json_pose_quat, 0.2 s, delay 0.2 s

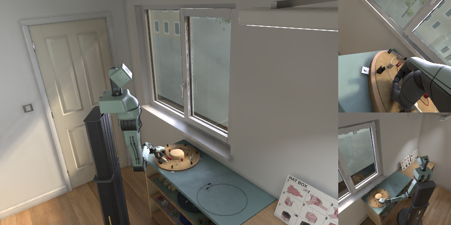R 187 572 22, 21 11 -97, 60 77 22, 0, tips 22 50 128, 26 62 129, 8 52 78, -13 50 70. Base. Camera 434 -1442 1381, -7 91 -41, 100 5 -6
{"arm": {"position": [0.187, 0.572, 0.022], "rotation": [0.080, 0.329, 0.937, 0.089], "gripper": 0.000, "thumb": [0.022, 0.050, 0.128], "index": [0.026, 0.062, 0.129], "middle": [0.008, 0.052, 0.078], "ring": [-0.013, 0.050, 0.070]}, "base": [0.000, 0.000, 0.000]}

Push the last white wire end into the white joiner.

{"arm": {"position": [0.194, 0.563, 0.022], "thumb": [0.026, 0.075, 0.110], "index": [0.031, 0.038, 0.112], "middle": [0.008, 0.053, 0.076], "ring": [-0.013, 0.051, 0.067]}, "base": [0.000, 0.000, 0.001]}
